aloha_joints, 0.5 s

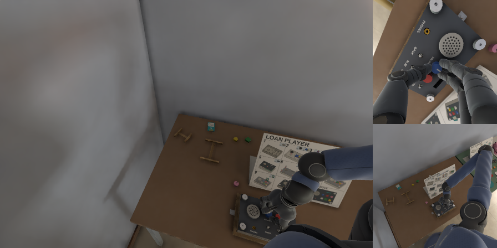R joints 64 84 -116 138 -50 -39 128, 278 -431 84, 2 0 -100, 100 5 2, 14, tips 0 -18 176, 15 19 177, -15 18 178. Torso joints 908. Base. Camera 130 -28 923, 66 -15 -74, -23 -97 -1
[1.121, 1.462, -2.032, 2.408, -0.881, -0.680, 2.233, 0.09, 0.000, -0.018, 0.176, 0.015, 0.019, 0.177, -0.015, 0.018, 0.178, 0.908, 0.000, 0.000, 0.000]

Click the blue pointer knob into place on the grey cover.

[1.108, 1.455, -2.036, 2.394, -0.855, -0.685, 2.216, 0.00, 0.000, -0.001, 0.168, 0.015, 0.005, 0.172, -0.015, 0.003, 0.172, 0.908, 0.000, 0.000, 0.000]
